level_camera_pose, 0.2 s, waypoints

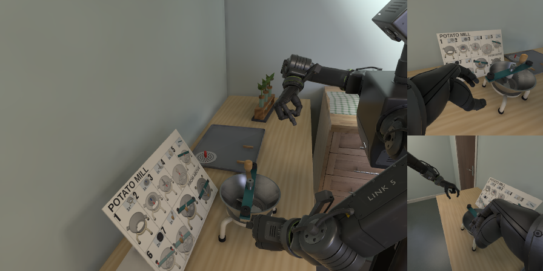R 251 347 698, 23 79 -57, -93 0 -38, 0, tips 18 37 67, 15 41 105, 5 37 63, -8 34 56, -19 32 50. L 118 463 408, 21 77 61, 94 0 -34, 37, tips 12 -15 104, 20 -64 105, 5 -64 106, -8 -34 56, -18 -32 50. Base. Camera 1498, -3 47 88, 100 7 0
R563587424523579443407500462000t500500500i500500500m500500500r500500500l500500500 L530616352521577561594500466037t500500500i500500500m500500500r500500500l500500500 B500500500

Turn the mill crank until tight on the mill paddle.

done
